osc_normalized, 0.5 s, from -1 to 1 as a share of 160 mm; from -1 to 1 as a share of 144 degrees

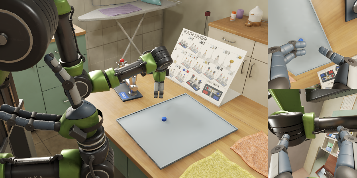R 76 -220 1404, -72 3 69, -69 2 -72, 126, tips 0 -75 146, 12 74 147, -12 74 147. L 449 380 978, 0 4 -100, 16 99 4, 30, tips 0 24 130, 12 -23 131, -12 -23 131. Base. Camera 220 -660 1666, 10 84 -53, 99 -11 0

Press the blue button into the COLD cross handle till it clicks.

[0.002, -0.001, 0.000, 0.000, 0.000, 0.000, -1.00, 0.000, 0.000, 0.000, 0.000, 0.000, 0.000, 0.000, 0.000, 0.000, 0.105, -0.237, -0.253, -0.001, -0.002, 0.000, 0.52, 0.000, 0.000, 0.000, 0.000, 0.000, 0.000, 0.000, 0.000, 0.000, 0.000, 0.000, 0.000]
